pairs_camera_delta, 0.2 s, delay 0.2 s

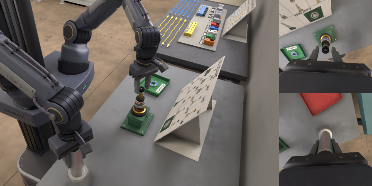R -195 200 669, -7 77 64, -70 41 -58, 40. L 10 -20 885, -8 76 64, -77 36 -53, 43. Base. Camera 747, 8 -77 -64

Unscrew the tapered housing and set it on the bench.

R: position x=-1 y=+3 z=+4 rotation rx=-0.1 ry=-0.3 rz=+0.4 grip=+24 | L: position x=-1 y=-1 z=+0 rotation rx=-0.2 ry=+0.0 rz=+0.0 grip=-40 | base forward=+0 left=+0 turn_left=+0.0
